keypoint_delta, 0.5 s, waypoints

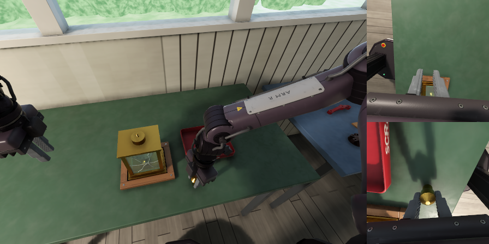R 40 569 234, -16 98 -10, 47 -1 -88, 28. L -361 367 224, 0 100 0, -22 0 98, 20. Base. Head -8 48. Camera 600, 0 74 67, 100 0 0

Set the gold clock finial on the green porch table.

R499501500492499515509499484 L500500500500500500500500500 B500500500 E501500
